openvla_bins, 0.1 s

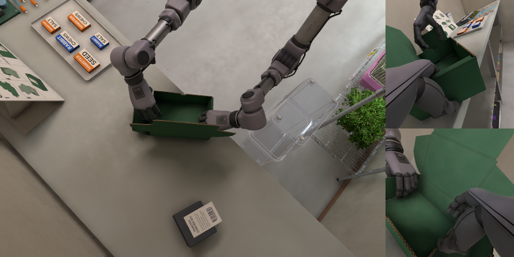R -143 -82 1078, 16 29 94, 31 89 -33, 53, tips 15 14 124, 24 82 126, 5 82 125, -14 82 122, -36 83 109. L 62 -38 1174, -30 12 95, 95 9 29, 18, tips 15 -30 125, 22 -64 125, 5 -63 126, -12 -64 121, -33 -70 110. Base. Camera 1961, 13 -30 -95

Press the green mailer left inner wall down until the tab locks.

128 128 129 131 126 129 163 128 128 128 128 128 128 128 128 128 128 128 128 128 128 128 128 128 128 129 128 128 44 128 128 128 128 128 128 128 128 128 128 128 128 128 128 128 128 128 128
